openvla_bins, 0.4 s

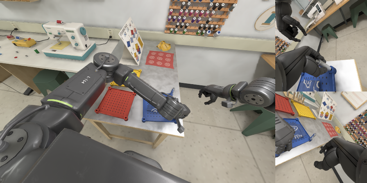R 330 40 485, 0 61 79, -29 -75 59, 17, tips 12 18 104, 12 60 105, 6 36 62, -8 34 55, -18 33 50. L 224 136 514, 8 58 81, -90 38 -19, 11, tips 13 -26 104, 21 -49 106, 5 -49 105, -9 -36 47, -19 -35 43. Base. Head 20 52. Camera 560, 0 -61 -79

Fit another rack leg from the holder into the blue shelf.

128 128 128 128 128 128 54 128 128 128 128 128 128 128 128 128 128 128 128 128 128 128 128 132 133 128 128 128 0 128 128 128 128 128 128 128 128 128 128 128 128 128 128 128 128 128 128 128 128
